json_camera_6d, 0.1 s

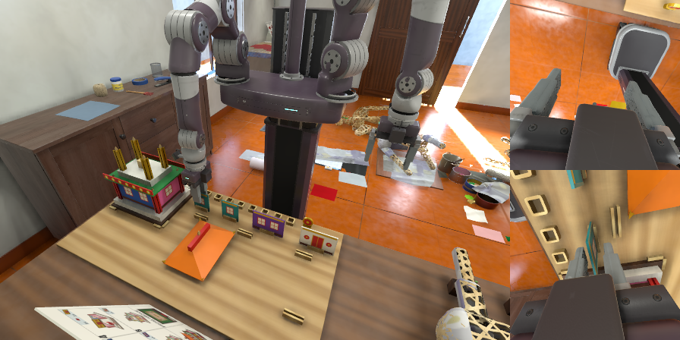R -188 88 871, -1 82 57, -42 52 -75, 26. L 384 -29 743, -1 82 57, -91 -24 34, 94. Base. Camera 1384, 1 -82 -58
{"right": {"position": [-0.188, 0.088, 0.871], "rotation": [0.909, 0.250, -0.334, -0.417, 0.518, -0.747], "gripper": 0.026}, "left": {"position": [0.384, -0.029, 0.743], "rotation": [-0.415, 0.516, -0.750, -0.910, -0.240, 0.338], "gripper": 0.094}, "base": [0.000, 0.000, 0.000]}

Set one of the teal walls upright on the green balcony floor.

{"right": {"position": [-0.187, 0.088, 0.871], "rotation": [0.909, 0.251, -0.334, -0.417, 0.517, -0.747], "gripper": 0.000}, "left": {"position": [0.384, -0.029, 0.742], "rotation": [-0.415, 0.516, -0.749, -0.910, -0.241, 0.338], "gripper": 0.094}, "base": [0.000, 0.000, 0.000]}
